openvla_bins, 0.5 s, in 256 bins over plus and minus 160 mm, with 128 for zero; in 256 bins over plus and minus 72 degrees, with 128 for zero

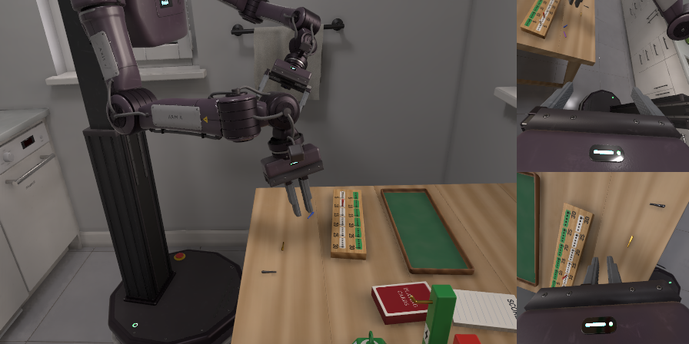R 90 73 811, 26 91 32, -94 31 -13, 14. L 58 -195 1120, -37 87 -32, -92 -39 0, 110. Camera 489, -6 -90 -44

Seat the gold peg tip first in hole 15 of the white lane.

98 168 114 144 152 157 34 128 128 128 128 128 128 255
